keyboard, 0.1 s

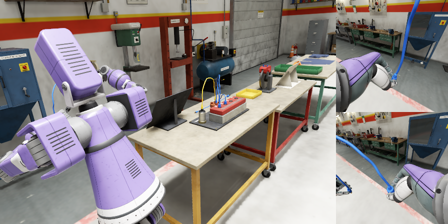R -545 418 1404, -20 81 -56, -93 3 37, 8, tips 14 31 124, 15 62 125, 7 45 63, -10 38 58. L -644 529 1164, -7 79 61, 100 8 0, 3, tips 15 -34 124, 16 -57 125, 7 -45 63, -10 -38 58. Base. Camera 791, -2 35 93, 100 7 0

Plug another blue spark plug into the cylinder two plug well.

R> x8 L> x3 B 33 1 -1.7
